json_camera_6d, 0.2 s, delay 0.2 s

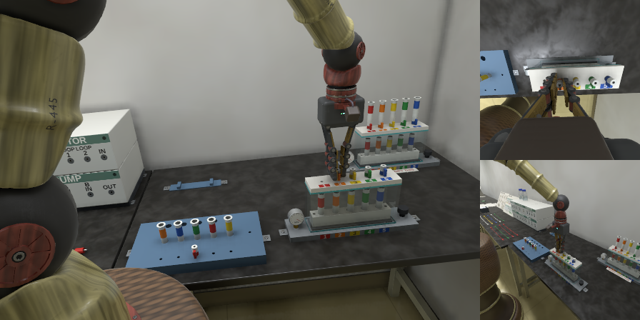R 238 23 788, 9 90 43, 99 -11 2, 12. Base. Camera 1352, -9 -90 -43
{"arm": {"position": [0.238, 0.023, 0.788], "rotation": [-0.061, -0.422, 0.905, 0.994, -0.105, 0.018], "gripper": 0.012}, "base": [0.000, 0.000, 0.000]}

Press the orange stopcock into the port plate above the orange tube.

{"arm": {"position": [0.238, 0.031, 0.791], "rotation": [-0.061, -0.422, 0.904, 0.994, -0.106, 0.018], "gripper": 0.000}, "base": [0.000, 0.000, 0.000]}
